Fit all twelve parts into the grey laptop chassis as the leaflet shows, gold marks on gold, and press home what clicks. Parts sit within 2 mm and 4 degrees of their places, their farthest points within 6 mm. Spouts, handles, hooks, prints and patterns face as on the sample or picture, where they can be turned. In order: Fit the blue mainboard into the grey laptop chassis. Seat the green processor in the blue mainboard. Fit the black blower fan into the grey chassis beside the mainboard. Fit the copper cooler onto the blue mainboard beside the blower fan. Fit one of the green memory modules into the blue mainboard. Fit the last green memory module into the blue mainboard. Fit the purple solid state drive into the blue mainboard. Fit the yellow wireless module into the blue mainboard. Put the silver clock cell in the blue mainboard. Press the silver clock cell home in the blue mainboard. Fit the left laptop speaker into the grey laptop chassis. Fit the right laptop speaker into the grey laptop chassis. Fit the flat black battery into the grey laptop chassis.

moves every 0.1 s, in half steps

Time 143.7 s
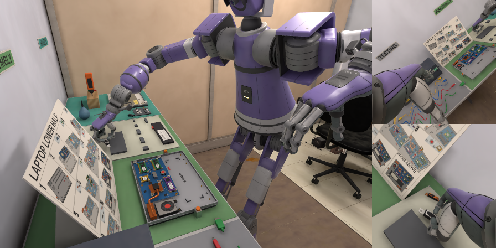C525 R411622466499600500421499439004t518532607i518558608m506545563r490542556e465543539 L561553346500600500598500519096t515512623i521394624m504394625r487393622e651507381

R503500499501498498500m500501499r500501499
hold
hold
R547492500500486500500
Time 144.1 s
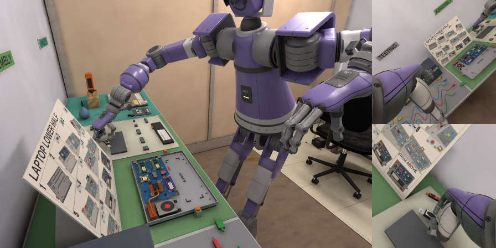C525 R411622465500600500421500438004t518532607i518558608m506545563r490543556e465543539 L561553346500600500598500519096t515512623i521394624m504394625r487393622e651507381

R592482497500472500500
R617478493500464500500
R617480488498462499500
R615484488499460497500
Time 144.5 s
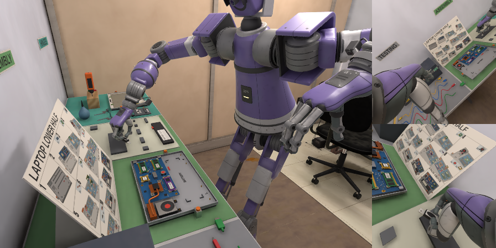C525 R434618464499600500440499420004t518532607i518558608m506545563r490543556e469539547 L561553346500600500598500519096t515512623i521394624m504394625r487393622e651507381

R610486484501460498500
R604486482500458500500
R599488478500458500500
R591490477501458498500
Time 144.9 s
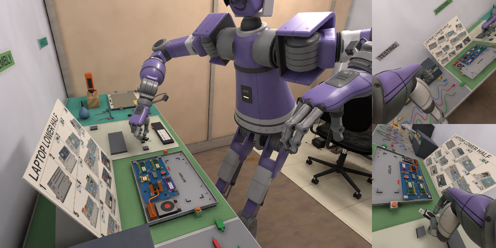C525 R455615460499600500465500406004t518532607i518558608m506545563r490543556e471537551 L561553346500600500598500519096t515512623i521394624m504394625r487393622e651507381

R583492474501458498500e491498490
R576492472501460498500
R570494470500460500500
R567494466500458500500
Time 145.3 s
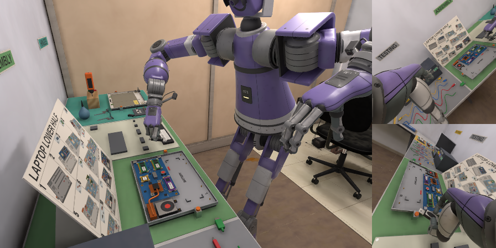C525 R471614454499600500494500400004t518532607i518558608m506545563r490543556e469537548 L561553346500600500598500519096t515512623i521394624m504394625r487393622e651507381

R563496465501458498500
R558496463501460498500
R554496462498460499500
R548496460498458499500
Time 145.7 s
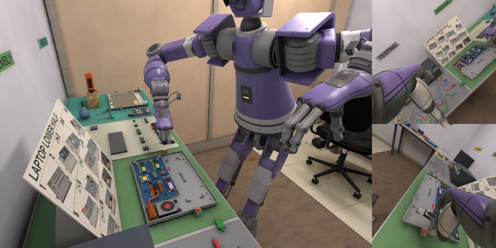C525 R481613448500600500520500402004t518532607i518558608m506545563r490543556e465541541 L561553346500600500598500519096t515512623i521394624m504394625r487393622e651507381

R544496460501460498500
R541498457501458498500
R537498456500460500500e475508434
R535500455500460500500
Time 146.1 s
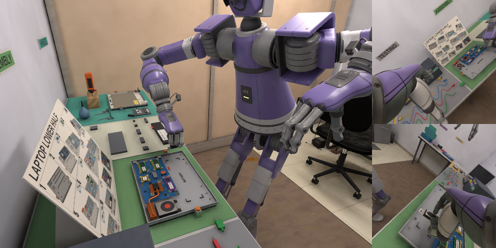C525 R490613439500600500547500412004t518532607i518558608m506545563r490543556e460544529 L561553346500600500598500519096t515512623i521394624m504394625r487393622e651507381

R532500456500460500500
R531502456500458500500
R527500454500460500500
R526502450500460500500
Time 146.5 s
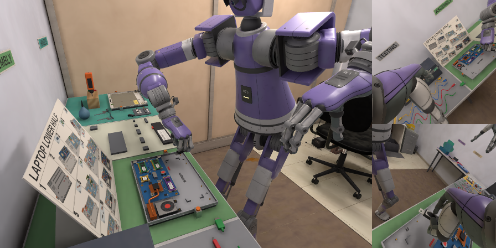C525 R497613429500600500573500431004t518532607i518558608m506545563r490543556e456546513 L561553346500600500598500519096t515512623i521394624m504394625r487393622e651507381

R524502451500460500500
R524502451500458500500
R522502450500458500500
R522504450500460500500
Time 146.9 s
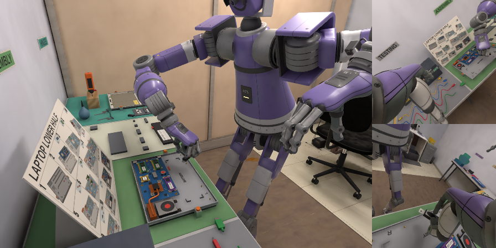C525 R501613419500600500590500456004t518532607i518558608m506545563r490543556e457549497 L561553346500600500598500519096t515512623i521394624m504394625r487393622e651507381

R522506450499460502500e512506417
R522508450499460502500e517504415
R521508452500460500500
R523508453500460500500
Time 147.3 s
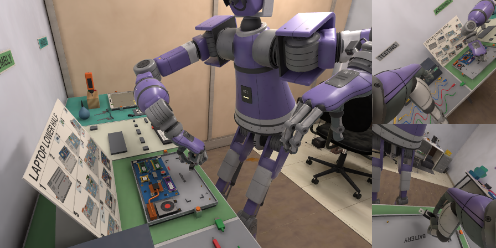C525 R506615409500600500599500483004t518532607i518558608m506545563r490543556e460550480 L561553346500600500598500519096t515512623i521394624m504394625r487393622e651507381

R523510453500460500500
R526514452500458500500
R526516452500460500500
R529518453499460502500
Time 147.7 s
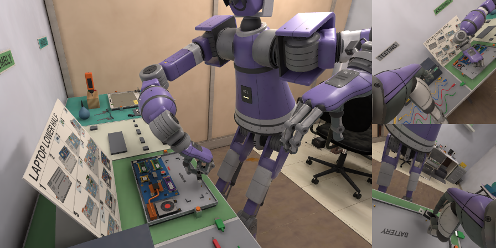C525 R511618399501600500599499512004t518532607i518558608m506545563r490543556e469553463 L561553346500600500598500519096t515512623i521394624m504394625r487393622e651507381

R529522455499460502500
R526526463499466502500
R521530469500474500500t498503497e559518449
R512526483500484500500e542518470
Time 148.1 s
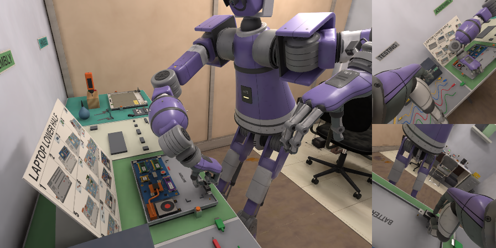C525 R516622392500600500595500533004t518532607i518558608m506545563r490543556e482555449 L561553346500600500598500519096t515512623i521394624m504394625r487393622e651507381

R507520492500492500500
R501510496
R500506500499500502500
hold
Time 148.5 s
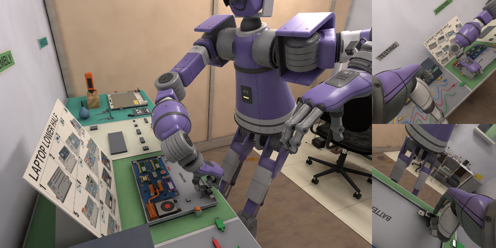C525 R517625391500600500593500536004t516533607i518558609m506545563r490543556e486557447 L561553346500600500598500519096t515512623i521394624m504394625r487393622e651507381

hold
hold
R499502502504504501500
R499504502509506505500
R499504502513508507500
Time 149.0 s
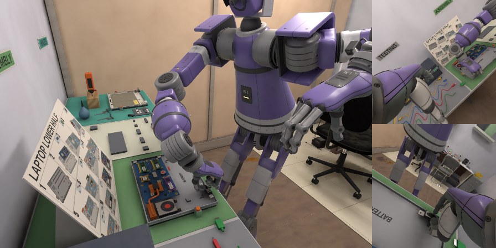C525 R516626392498600503594501534004t516533607i518558609m506545563r490543556e486556447 L561553346500600500598500519096t515512623i521394624m504394625r487393622e651507381

R499502502512508508500
R499506502507506505500
R499508502
R499510502
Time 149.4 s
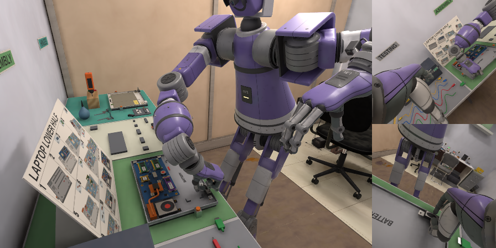C525 R516627392495600509595502530004t516533607i518558609m506545563r490543556e488556445 L561553346500600500598500519096t515512623i521394624m504394625r487393622e651507381

R500508500
R500510500
R500510500
R500508500
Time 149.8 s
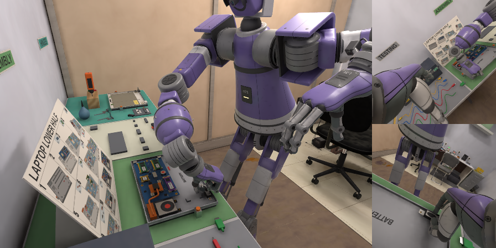C525 R516628392495600509595502530004t516533607i518558609m506545563r490543556e489557445 L561553346500600500598500519096t515512623i521394624m504394625r487393622e651507381

hold
hold
R500504500
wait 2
Rt500501499i500497498
R500500500t500500501i500499500
R500496500t500499500i500501500
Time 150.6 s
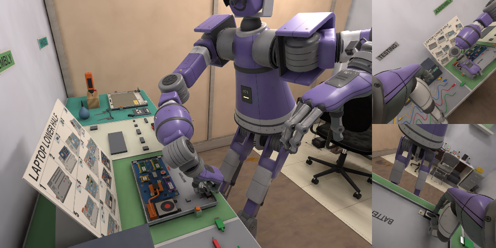C525 R516629392495600508595502530004t516533607i518558608m506545563r490543556e489558445 L561553346500600500598500519096t515512623i521394624m504394625r487393622e651507381

R500492500t500498500i500502500
R500484500t500497500i500503500
R500480500t500493500i499508500m500499505r500498504
R500484500t500492499i499510499m500499506r500499505
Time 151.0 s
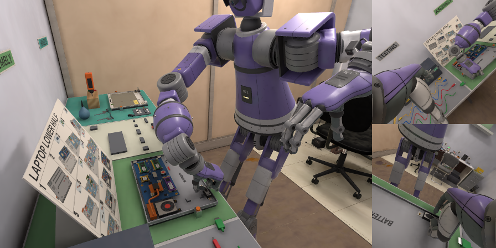C525 R516626392495600508595502530010t516529607i518562608m506545564r490542556e488556445 L561553346500600500598500519096t515512623i521394624m504394625r487393622e651507381

Rm500500506r500499505
Rt500498500m500500506r500499506
Rm500499505r500499505
R498498499m500499504r500499504
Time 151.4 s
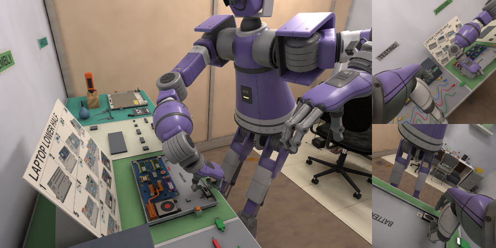C525 R516625392495600508595502530019t516523606i517570607m506544572r490540564e487556446 L561553346500600500598500519096t515512623i521394624m504394625r487393622e651507381

R494486506500504500500
R485472514500512500500
R469468527500522500500e439486546
R458470540500528500500e428486566
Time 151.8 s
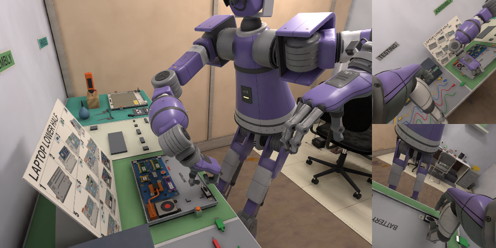C525 R513621395496600509597502523018t516523606i517570607m506544574r490540566e480555450 L561553346500600500598500519096t515512623i521394624m504394625r487393622e651507381

R448474552498534499500e424490583
R445478559499538497500e430494596
R442484562499540497500
R446488564499540497500
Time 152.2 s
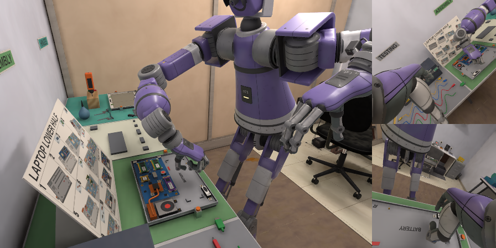C525 R502616406498600508600502497018t516523606i517570607m506544574r490540566e466553469 L561553346500600500598500519096t515512623i521394624m504394625r487393622e651507381

R445490565500540500500
R444490567500538500500
R442492569500538500500e473484607
R442494569498540499500e479482607
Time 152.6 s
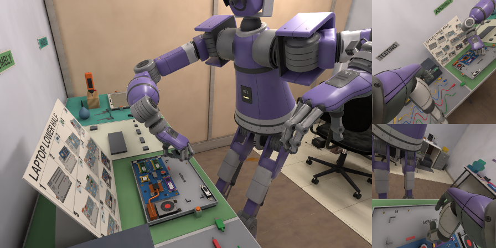C525 R491614420501600508595502470018t516523606i517570607m506544574r490540566e458551491 L561553346500600500598500519096t515512623i521394624m504394625r487393622e651507381

R442494569498540499500e487482608
R444496569498538499500e497484603
R442494567500538500500e504480597
R442496567500538500500e510480593
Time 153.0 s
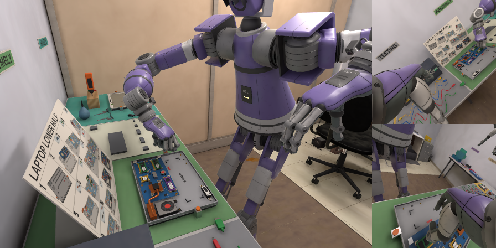C525 R480613432502600506585501447018t516523606i517570607m506544574r490540566e457547513 L561553346500600500598500519096t515512623i521394624m504394625r487393622e651507381

R441500566500540500500e513480589
R439498563497540501500
R440498562497538501500
R439498557499538502500
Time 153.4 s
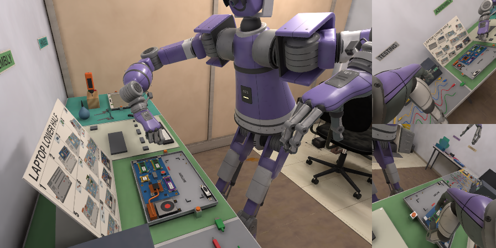C525 R467612447503600504564501423018t516523606i517570607m506544574r490540566e460543530 L561553346500600500598500519096t515512623i521394624m504394625r487393622e651507381

R438500555500538500500
R437502552500540500500
R438502548499538502500
R438502544499540502500
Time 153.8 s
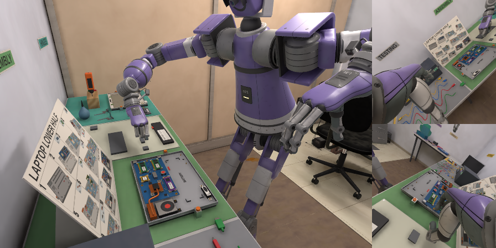C525 R454613458504600502540501408018t516523606i517570607m506544574r490540566e465539541 L561553346500600500598500519096t515512623i521394624m504394625r487393622e651507381

R436502537499540502500
R433504534499540502500
R433504527499538502500
R433504521499538502500
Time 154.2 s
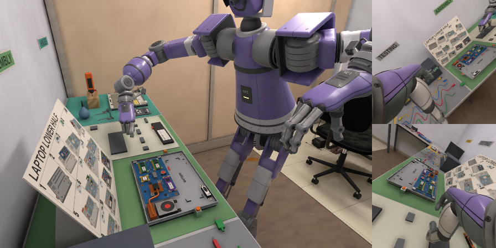C525 R440613464503600501513500401018t516523606i517570607m506544574r490540566e467537546 L561553346500600500598500519096t515512623i521394624m504394625r487393622e651507381

R433506515499540502500e498492499
R431506509499540502500
R428506500499538502500
R430510494501538503500
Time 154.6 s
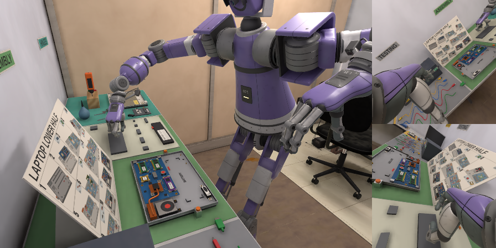C525 R426614466503600500485500401018t516523606i517570607m506544574r490540566e466537545 L561553346500600500598500519096t515512623i521394624m504394625r487393622e651507381

R427510485501540503500
R427512478501540503500
R425514467499540502500
R424516458499538502500
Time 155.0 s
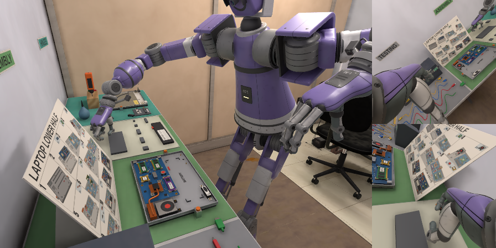C525 R411617462502600499458500409018t516523606i517570607m506544574r490540566e462540537 L561553346500600500598500519096t515512623i521394624m504394625r487393622e651507381

R423520447501538503500
R421524440501538503500e471520409
R435528443501532503500
R450530455501524503500
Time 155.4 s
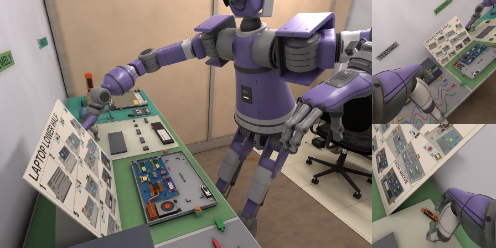C525 R396622451501600499436500423018t516523606i517570607m506544574r490540566e457545520 L561553346500600500598500519096t515512623i521394624m504394625r487393622e651507381

R471526473501514503500
R486520486501508503500
R495512496
hold
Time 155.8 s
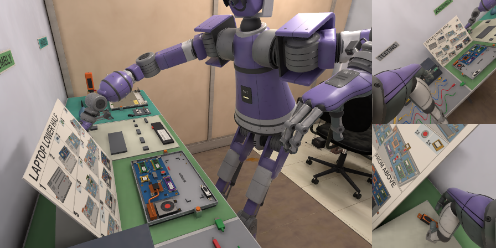C525 R392626447500600500431500428018t516523606i517570607m506544574r490540566e457548512 L561553346500600500598500519096t515512623i521394624m504394625r487393622e651507381

R500502500
hold
hold
R502508501t501505500i500495500
R501518503
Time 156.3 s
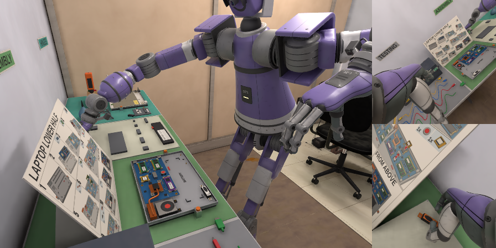C525 R392627447500600500431500428015t517526607i517568607m506544574r490540566e457548512 L561553346500600500598500519096t515512623i521394624m504394625r487393622e651507381

R502522501
R500518500i501495500
R500514500t500501500
R499508502t500502500i500495500
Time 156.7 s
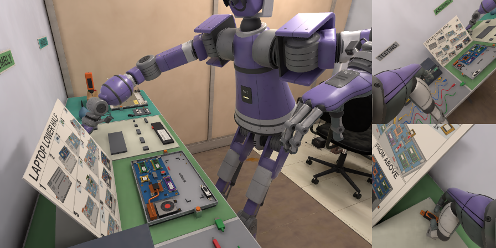C525 R392631447500600500431500428009t517529607i518562607m506544574r490540566e457550511 L561553346500600500598500519096t515512623i521394624m504394625r487393622e651507381

Rt500503500i500495500
Rt500504500
Rt500504500i500495500
Rt500504500i500495500
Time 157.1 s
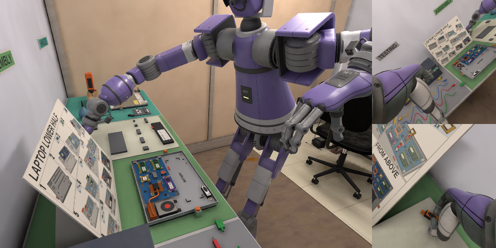C525 R392631447500600500431500428004t517532607i518558608m506544574r490540566e457551510 L561553346500600500598500519096t515512623i521394624m504394625r487393622e651507381

Rt500500499i500499499
Rt501502497i501497497m500500499r500500499
Rt501504497i501496497m500500497r500500497
hold
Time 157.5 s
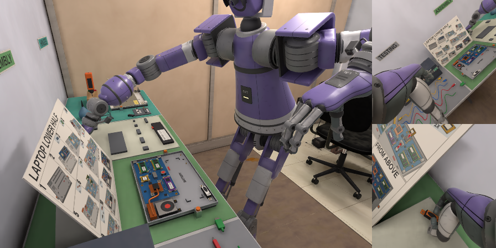C525 R392631447500600500431500428003t518532607i518558608m506544572r490540564e457551510 L561553346500600500598500519096t515512623i521394624m504394625r487393622e651507381

Rt500504498i501495498m500500497r500500497
Rm500500497r500500497
Rm500500497
R500494500i501494497m500500497r500500497
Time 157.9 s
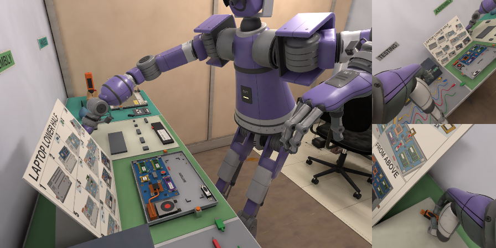C525 R392631447500600500431500428003t518533607i519558608m507544568r490540560e457551510 L561553346500600500598500519096t515512623i521394624m504394625r487393622e651507381

R500488500
R504476506500496500500m500500497r500501497
R514466514500490500500
R526460528500480500500m500500497
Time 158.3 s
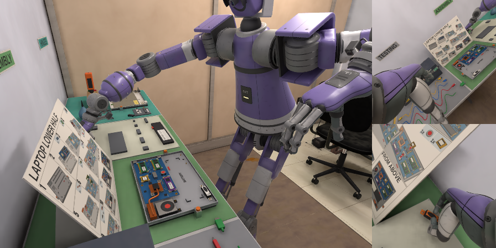C525 R394625449500600500435500424003t518533607i519558608m507544565r490541557e457548514 L561553346500600500598500519096t515512623i521394624m504394625r487393622e651507381

R539460539500470500500m500501498r500501499
R550466545500464500500
R555472543500460500500
R558478540501460498500m500501499r500501499e516480557
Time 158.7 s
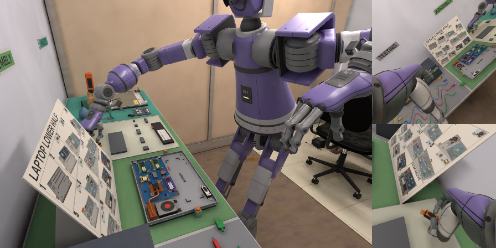C525 R402619457499600500452500412004t518533607i519558608m507545563r490542557e460544529 L561553346500600500598500519096t515512623i521394624m504394625r487393622e651507381

R556482533499460497500e516482546
R556484526499458497500
R556488522501458498500
R558490516500460500500
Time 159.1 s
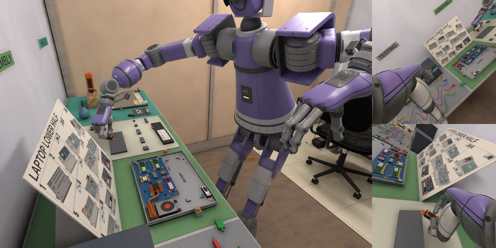C525 R415615463500600500483500401004t518533607i519558608m507545562r490543556e463541537 L561553346500600500598500519096t515512623i521394624m504394625r487393622e651507381

R557490512500460500500
R557492507501460498500
R556492505501460498500
R557494501501458498500
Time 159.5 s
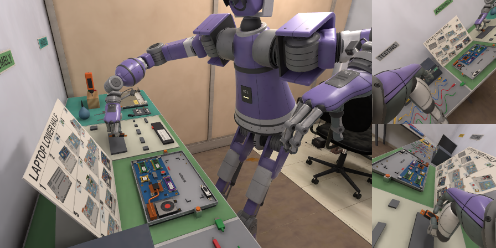C525 R426614465499600500508500400004t518533607i519558608m507545562r490543556e465540541 L561553346500600500598500519096t515512623i521394624m504394625r487393622e651507381

R556494497501460498500
R558496493500460500500
R556498490500460500500
R558498487501460498500
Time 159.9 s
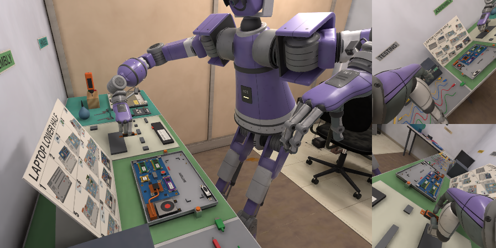C525 R439613464499600500540500408004t518533607i519558608m507545562r490543556e465540542 L561553346500600500598500519096t515512623i521394624m504394625r487393622e651507381

R557498484501460498500
R555498483500460500500e491500484
R555500481500460500500
R557500478501460498500
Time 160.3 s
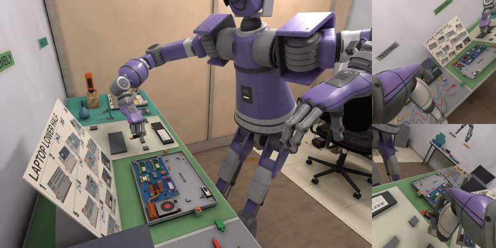C525 R449613461499600500561500421004t518533607i519558608m507545562r490543556e464541539 L561553346500600500598500519096t515512623i521394624m504394625r487393622e651507381

R555500477501460498500
R555500475500460500500
R555502477500460500500
R555502475500460500500
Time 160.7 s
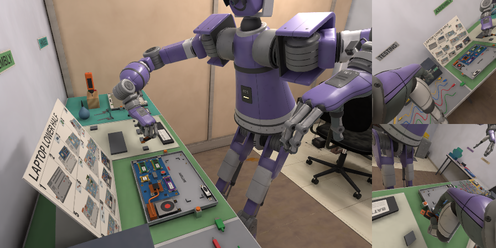C525 R462613455500600500583500444004t518533607i519558608m507545562r490543556e462543533 L561553346500600500598500519096t515512623i521394624m504394625r487393622e651507381

R554504474501460498500
R554504474501460498500
R551506476500460500500e486510455
R553506476500460500500
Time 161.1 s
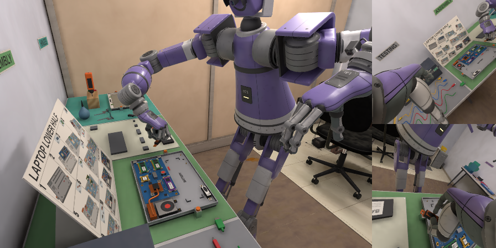C525 R471614451500600500594500467004t518533607i519558608m507545562r490543556e459547524 L561553346500600500598500519096t515512623i521394624m504394625r487393622e651507381

R553508476500460500500
R553508476500460500500
R552510478500460500500
R549512481500462500500
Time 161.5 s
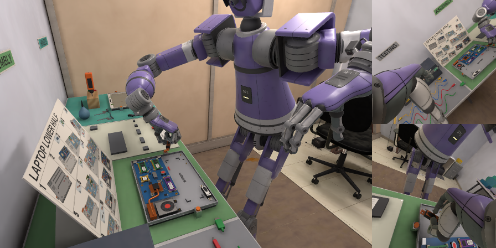C525 R484616446500600500600500499004t518533607i519558608m507545562r490543556e458550514 L561553346500600500598500519096t515512623i521394624m504394625r487393622e651507381

R551516482500460500500
R550520484500460500500
R547524487500462500500
R541528491501466498500
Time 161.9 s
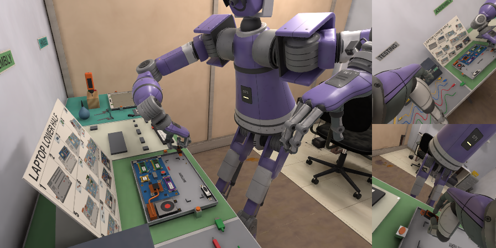C525 R494620443500600500597500526004t518533607i519558608m507545562r490543556e458554503 L561553346500600500598500519096t515512623i521394624m504394625r487393622e651507381

R532530494500474500500
R520526497500484500500e505508474
R509520499500492500500
R501510498
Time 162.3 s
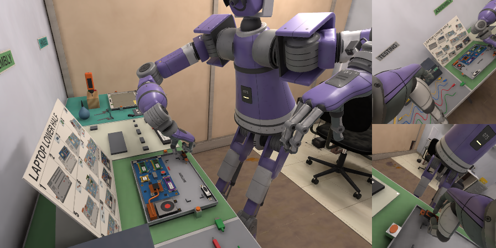C525 R497625442500600500593500536004t518533607i519558608m507545562r490543556e460557497 L561553346500600500598500519096t515512623i521394624m504394625r487393622e651507381

hold
R500500500
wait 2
R500504500501502503500
R500506500502502505500
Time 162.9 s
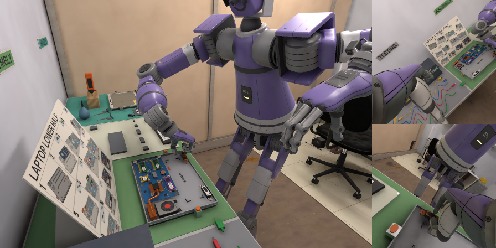C525 R497625442500600500593500536004t518533607i519558608m507545562r490543556e460557497 L561553346500600500598500519096t515512623i521394624m504394625r487393622e651507381

R500508500
R500508500
R500510500
R500510500
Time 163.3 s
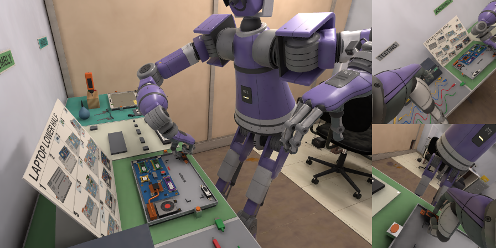C525 R497627442498600501594501535004t518533607i519558608m507545562r490543556e460558497 L561553346500600500598500519096t515512623i521394624m504394625r487393622e651507381

R500510500
R500510500
R500508500
R500508500
